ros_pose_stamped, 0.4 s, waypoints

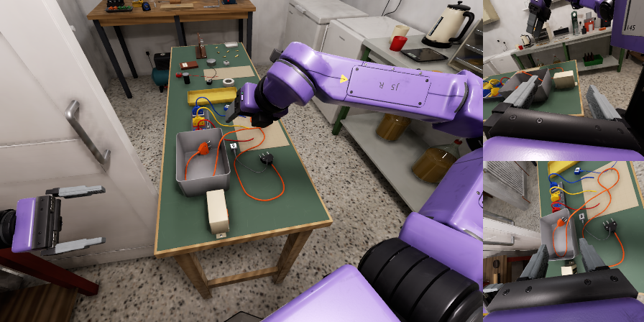R 492 -239 277, 64 11 -76, -24 -91 -34, 60. L 447 127 190, -19 -97 -17, -89 24 -40, 94. Base. Camera 120 -37 592, 59 -31 -74, -47 -88 0
right_pose: {position: {x: 0.4921, y: -0.2388, z: 0.2768}, orientation: {x: -0.922, y: 0.174, z: -0.323, w: 0.122}}
right_gripper: {position: 0.0603}
left_pose: {position: {x: 0.4469, y: 0.1273, z: 0.1903}, orientation: {x: 0.355, y: -0.678, z: 0.502, w: 0.402}}
left_gripper: {position: 0.0940}
base: {forward: 0.0000, left: 0.0000, turn_left: 0.000}

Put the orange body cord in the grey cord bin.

right_pose: {position: {x: 0.5288, y: -0.2727, z: 0.2576}, orientation: {x: -0.869, y: 0.372, z: -0.273, w: 0.178}}
right_gripper: {position: 0.0573}
left_pose: {position: {x: 0.4468, y: 0.1274, z: 0.1905}, orientation: {x: 0.355, y: -0.678, z: 0.502, w: 0.402}}
